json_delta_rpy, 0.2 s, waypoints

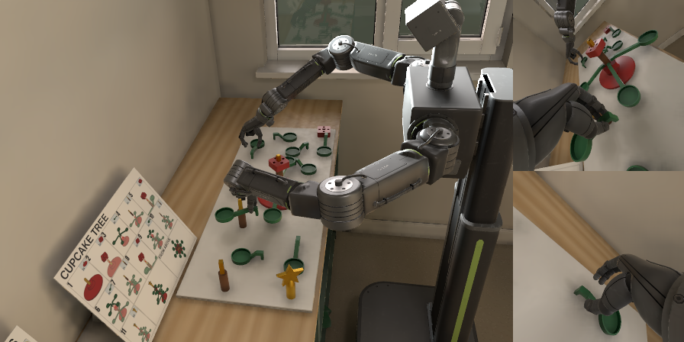R 651 -228 71, 0 0 -100, 100 1 0, 36, tips 13 15 104, 20 64 105, 6 63 105, -8 34 55, -18 33 50. L 551 208 131, 2 1 -100, -18 98 1, 7, tips 12 -27 105, 21 -46 106, 6 -47 106, -8 -34 49, -18 -34 44. Base. Camera 249 1221 991, 22 -79 -57, -97 -21 -8

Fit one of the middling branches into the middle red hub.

{"right": {"position": {"x": 0.2, "y": -0.4, "z": -0.3}, "thumb": {"thumb_x": -0.1, "thumb_y": -0.5, "thumb_z": 0.0}, "index": {"index_x": 0.0, "index_y": 0.2, "index_z": 0.0}, "middle": {"middle_x": 0.0, "middle_y": -0.5, "middle_z": -0.2}, "ring": {"ring_x": -0.1, "ring_y": 0.1, "ring_z": -0.9}, "little": {"little_x": 0.2, "little_y": 0.0, "little_z": -0.1}}, "left": {"position": {"x": -6.6, "y": -51.1, "z": 47.3}, "rotation": {"roll": -0.2, "pitch": -0.6, "yaw": 12.8}, "grip": 0.00, "thumb": {"thumb_x": 2.1, "thumb_y": -16.6, "thumb_z": -5.3}, "index": {"index_x": -2.5, "index_y": 9.1, "index_z": -3.8}, "middle": {"middle_x": -1.0, "middle_y": 7.4, "middle_z": -3.6}, "ring": {"ring_x": -0.1, "ring_y": -0.2, "ring_z": -0.1}, "little": {"little_x": 0.4, "little_y": 0.0, "little_z": -0.2}}, "base": {"forward": 0.1, "left": 0.0, "turn_left": 0.0}}
